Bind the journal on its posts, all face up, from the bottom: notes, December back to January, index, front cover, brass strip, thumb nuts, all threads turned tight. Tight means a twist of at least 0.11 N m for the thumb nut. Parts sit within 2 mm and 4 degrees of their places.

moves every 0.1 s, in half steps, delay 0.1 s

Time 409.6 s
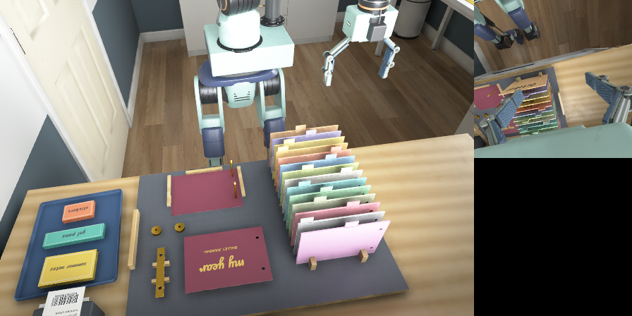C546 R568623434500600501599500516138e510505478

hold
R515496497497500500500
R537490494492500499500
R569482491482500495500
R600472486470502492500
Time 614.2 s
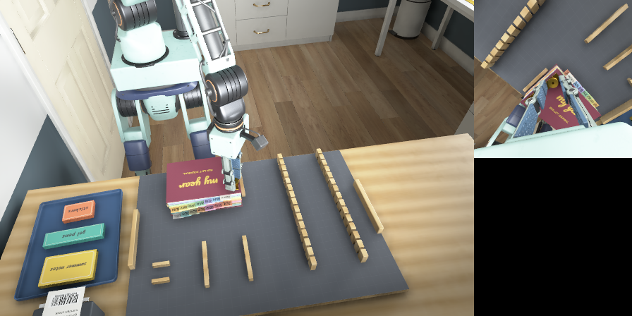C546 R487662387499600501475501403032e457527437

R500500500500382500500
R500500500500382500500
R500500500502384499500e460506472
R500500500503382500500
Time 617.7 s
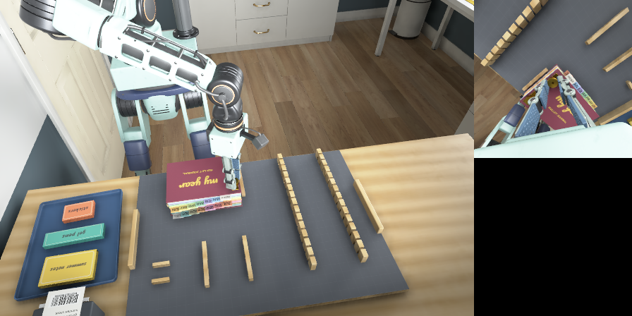C546 R487662387499600500468500405024e410557405

R500500500500598500500
R500500500500618500500e517472510
R500500500500620500500
R499500498498618501500
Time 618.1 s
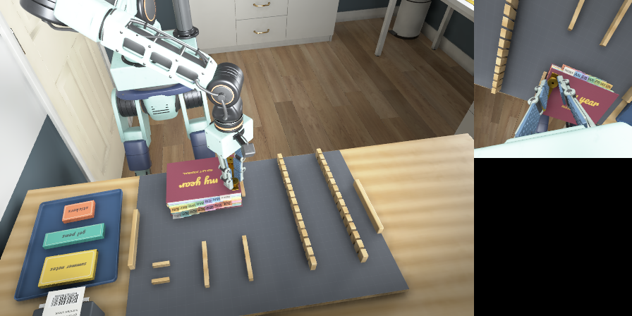C546 R487662387500600501422500438024e412552406

R499500498500618503500e525472514
R499500498500618500500
R499500498500618500500
R497500500500618503500
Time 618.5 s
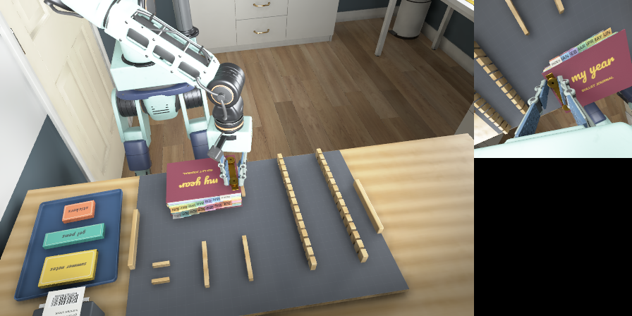C546 R488662387500600501402500521024e417546410

R497500500500618503500e530472518
R497500500500618503500
R497500500500620503500
R496500501500618503500
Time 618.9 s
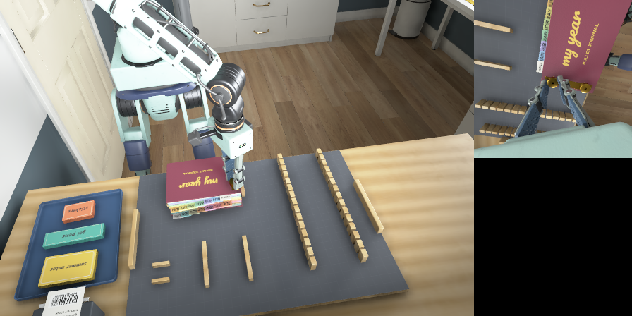C546 R488662387500600501454499589024e423540414

R496500501498618501500
R496500501500618500500e529478521
R496500501501618502500
R497500502501620502500
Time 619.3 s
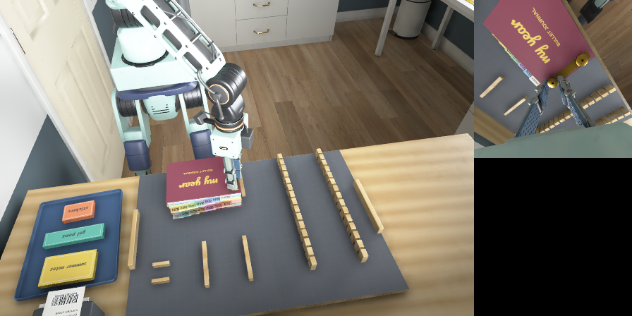C546 R488662387500600500539500592024e430534419

R497500502500618503500
R497500502500616503500e533486523
R497500502501618502500
R498500504500620500500
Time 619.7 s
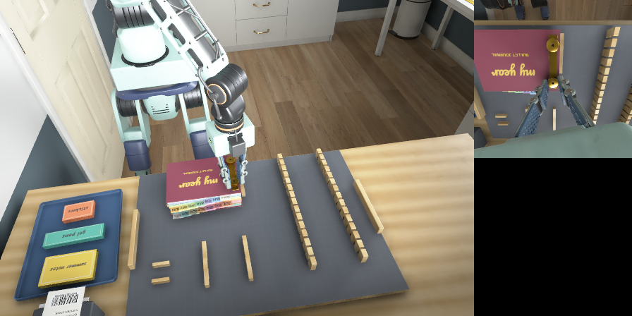C546 R488662387500600500596500528024e438530424

R498500504500618503500
R498500504501616502500
R498500504500618500500
R500500503498618501500
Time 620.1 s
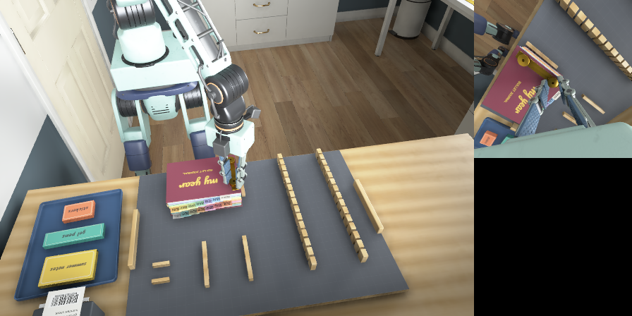C546 R487662387500600501582501443024e445528429

R500500503500618503500e535496522
R500500503500618500500
R500500503500618500500
R501500502500618500500
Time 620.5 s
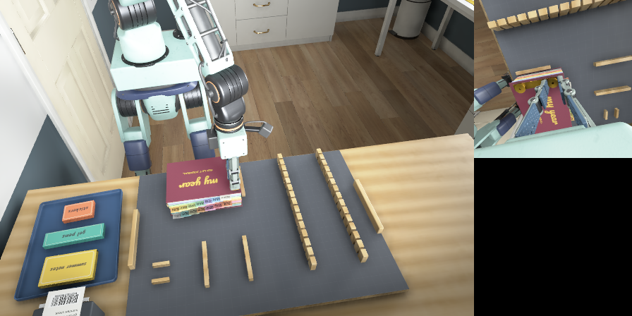C546 R487662387500600501508501400024e452527434

R500500500500610503510
R500500500500574503508
R500500500500534500500
R500500500500512500500
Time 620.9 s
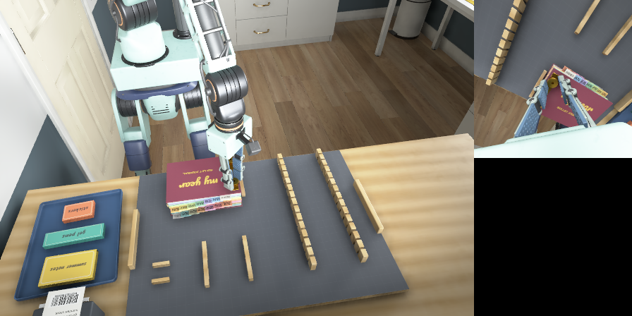C546 R487662387499600501438500421032e460527438

hold
hold
hold
hold
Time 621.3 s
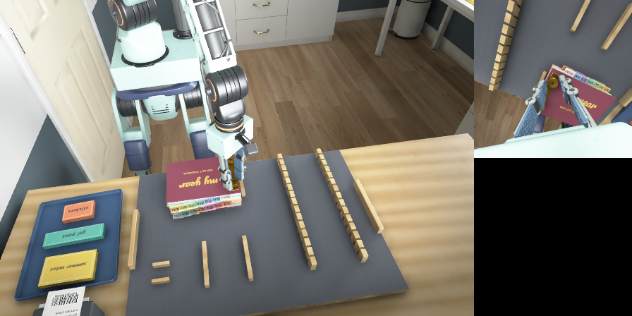C546 R487662387499600501434500425032e460527439

hold
R500500500500450500500
R500500500500402500500e464498476
R499500498502382499500
R499500498502382499500
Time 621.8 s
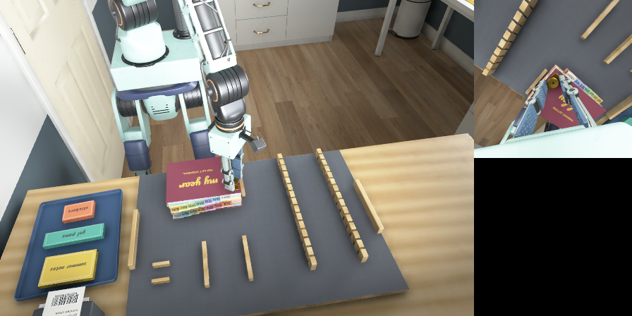C546 R487662387499600501465500406032e457527436

R500500500502382499500
R500500500500382500500
R500500500500382500500
R501500502502382499500
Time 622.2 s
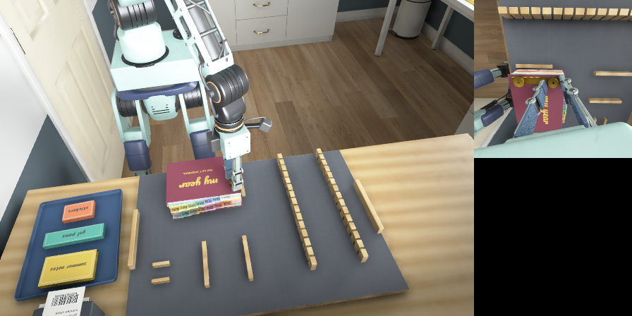C546 R487662387499600500550501413032e449527431

R500500500502382499500e460508472
R499500498502382499500
R500502500500382500500
R500500500500382500500
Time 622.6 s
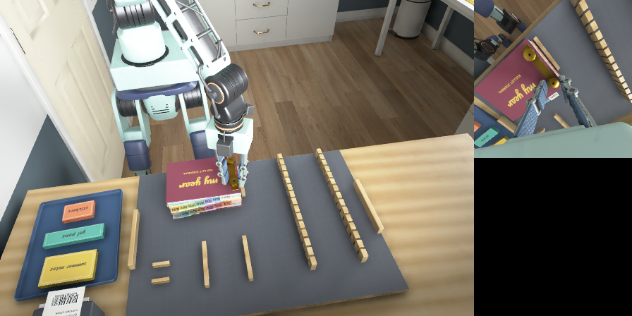C546 R487662387499600501599501484032e442529426

R500500503500382500500e462518473
R500500500502384499500
R500500500503384500500
R500500500500382500500
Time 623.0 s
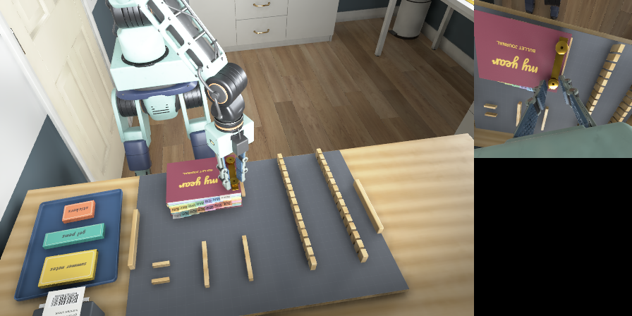C546 R487662387499600500575500566032e434532421

R500502500500382500500
R500500500500382500500
R500500500502382499500e463528475
R500500500500382500500
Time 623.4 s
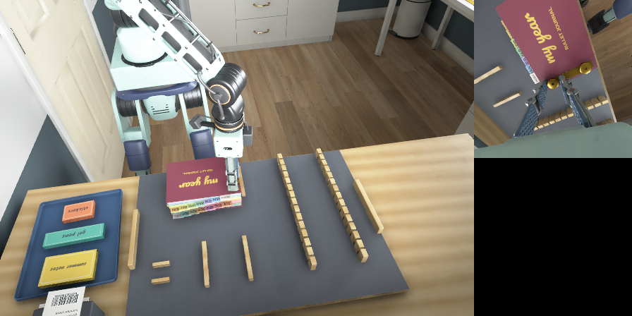C546 R487662387499600500497500600032e427536416

R500502500500382500500
R501502502500382500500e468532479
R499500498500382500500
R499500498500382500500
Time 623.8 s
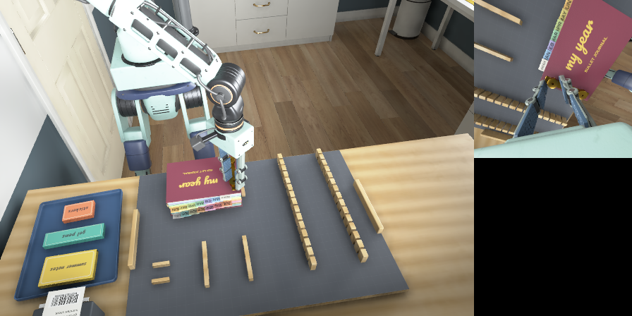C546 R488662387499600500420499561032e420543411

R500500500501380502500
R500502503501384502500e476536483
R500500500502382499500
R500500500502382499500
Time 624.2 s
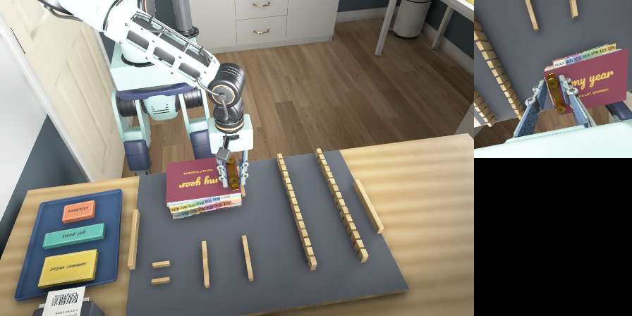C546 R487662387499600500403499477032e415549408

R500500500500382500500
R500502500500390500484e482530488
R500500500500424500500
R500500500500466500500
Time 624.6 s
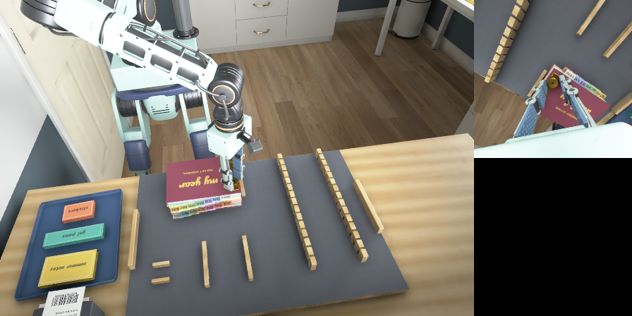C546 R487662387499600500454500411030e410556405

R500500500500488500500
hold
hold
R500500500500550500490
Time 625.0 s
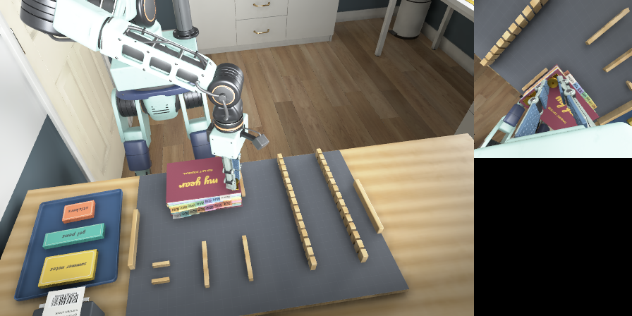C546 R487662387499600500469500405024e410557405

R500500500500598500500e513476508
R500500500500618500500
R500500500500618500500
R499500498498618501500e519472513
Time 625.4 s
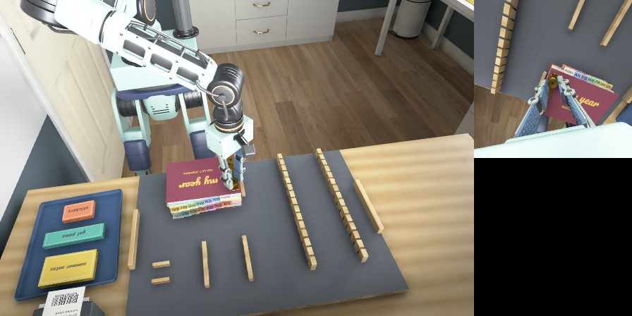C546 R487663387499600501422500437024e412553406

R499500498498620501500
R499500498498620501500
R499500498498620501500
R497500500498618501500
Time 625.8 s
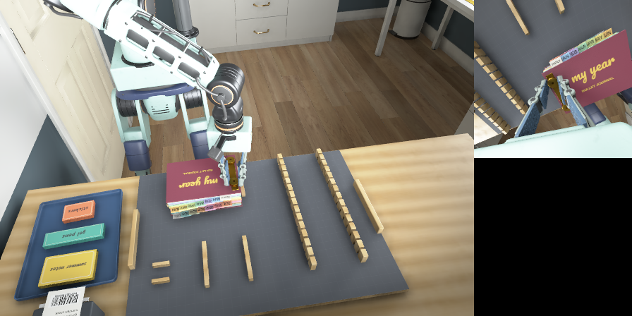C546 R488663387500600501402500520024e417546409

R497500500500618500500e524472517
R497500500501618502500
R497500500501620502500
R496500501500620503500
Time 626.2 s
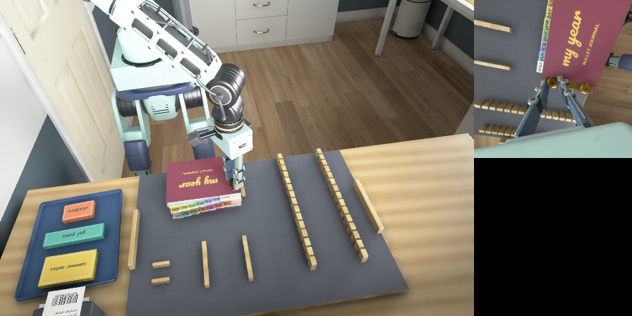C546 R488663387500600501453499588024e423540413

R496500501500620503500e533474523
R496500501500618503500
R496500501500618503500
R497500502500618503500
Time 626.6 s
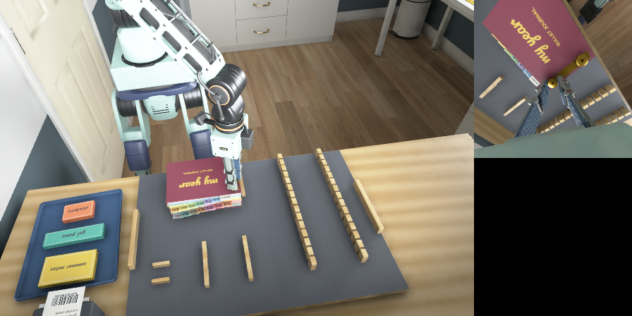C546 R488663387500600501539499592024e430534418

R497500502501618502500e533482523
R497500502501618502500
R497500502501620502500
R498500504500618503500
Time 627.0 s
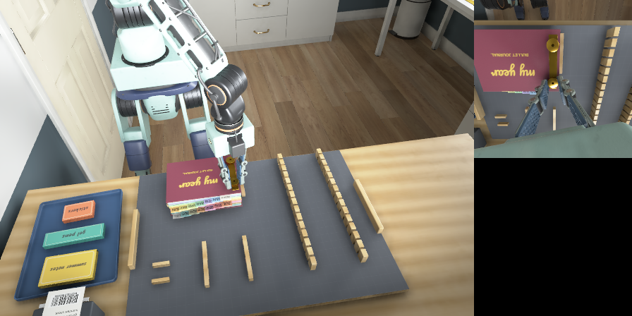C546 R488663387500600501596500528024e437531423

R498500504500618503500e533488523
R498500504498618501500
R498500504500618500500
R500500503501620502500
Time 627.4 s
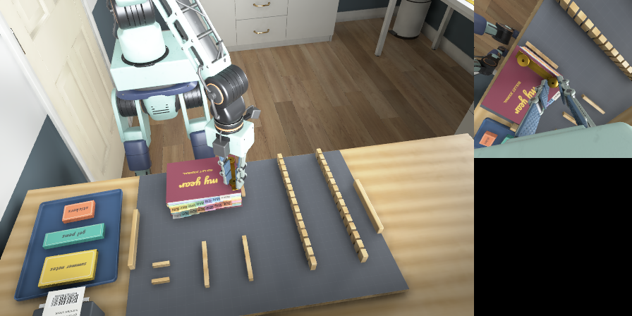C546 R487663387500600500583500444024e445528428

R500500503501618502500
R500500503498616501500
R500500503498618501500e533498523
R501500502500618500500
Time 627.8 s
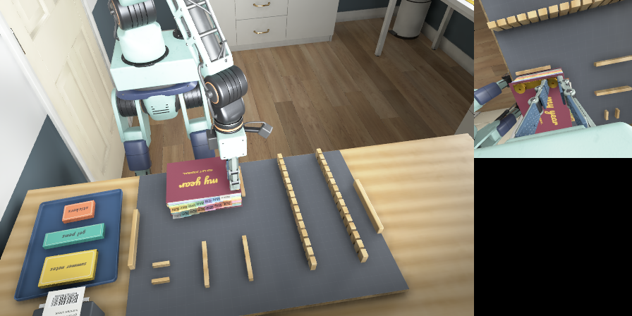C546 R487663387500600501508501400024e453527434

R500500500500612500510
R500500500500574503508
R500500500500534503500
R500500500500510500500
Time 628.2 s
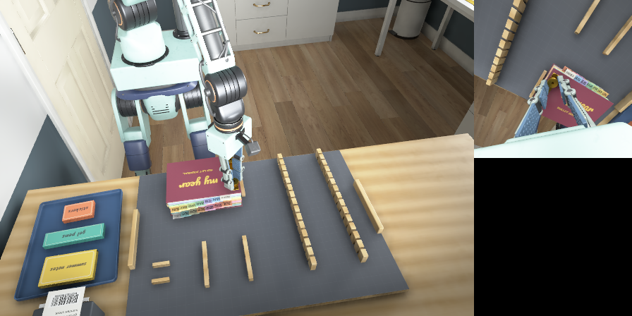C546 R487663387499600501438500422030e459527438

R500500500
R500500500500500500500
hold
R500500500
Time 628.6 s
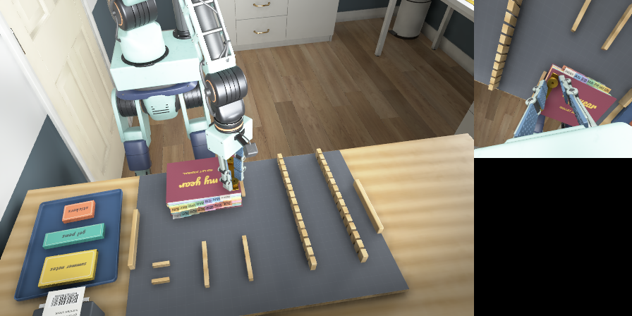C546 R487663387499600501434500425032e459527438

hold
hold
R500500500500450500500
R500500500500402500500
R499500498500384500500
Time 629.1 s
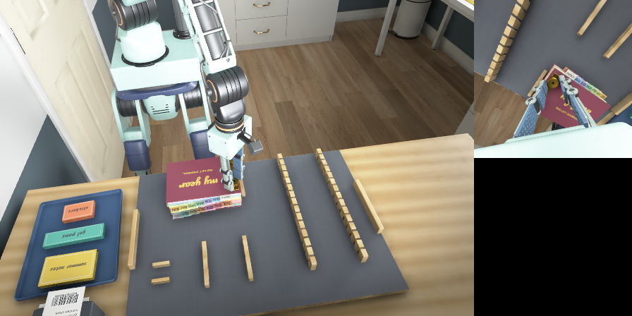C546 R487663387499600501455500411032e458527437

R500500500502384499500
R500500500502382499500
R500500500502380499500
R500500500500382500500
